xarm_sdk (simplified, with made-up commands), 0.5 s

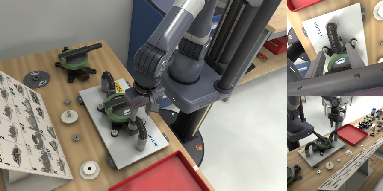R 432 199 165, 0 0 -100, 100 0 0, 46. Base. Camera 709 546 740, -42 -53 -74, -86 50 13
arm.set_servo_cartesian([432.1, 199.1, 165.2, -179.7, -0.2, 89.9])
arm.set_gripper_position(357)
base.move(0.0, 0.0, 0.0)

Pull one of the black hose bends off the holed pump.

arm.set_servo_cartesian([432.7, 200.6, 124.4, -179.7, -0.2, 89.9])
